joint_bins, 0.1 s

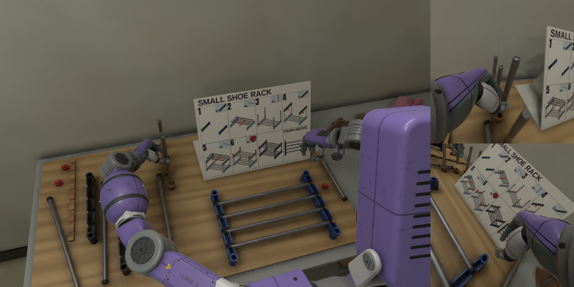R joints 103 53 -74 110 62 -65 33, 552 -151 131, 0 0 -100, 91 42 0, 11, tips 15 28 124, 15 65 126, 7 43 74, -10 40 66. L joints 95 46 -57 42 115 -58 -10, 677 322 113, -2 -68 -74, -100 2 0, 1, tips 15 -36 124, 16 -59 126, 7 -44 67, -10 -41 59. Torso joints 390. Base. Camera 18 352 982, 60 -19 -77, -26 -96 3

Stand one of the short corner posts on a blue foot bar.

128 128 128 128 128 128 128 28 128 128 128 128 128 128 128 128 128 128 128 128 136 130 128 132 124 120 134 0 128 128 128 128 128 128 128 128 128 128 128 128 128 128 128 128
